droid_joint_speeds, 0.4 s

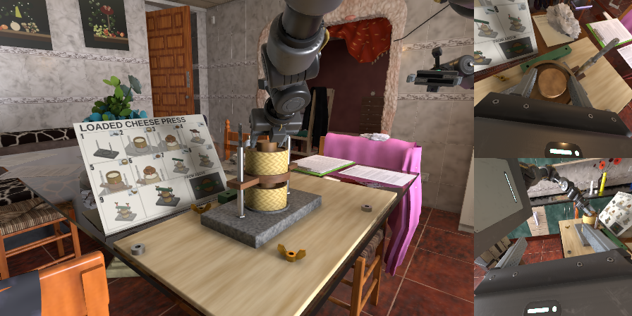R joints 42 43 -28 125 -58 39 -119, 360 -97 371, -35 93 -10, 93 36 10, 110. L joints 36 96 -66 127 -11 -15 -95, 459 449 212, 73 -27 -63, -34 -94 0, 62. Torso joints 777. Base. Camera -129 855 337, 86 -46 -23, -48 -88 -1

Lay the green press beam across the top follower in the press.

[0.01, -0.01, -0.01, -0.01, -0.01, 0.00, 0.00, 0.00, 0.28, -0.40, 0.49, -0.43, -0.89, 0.46, -0.06, 0.51, -0.001, 0.000, 0.000, 0.000]
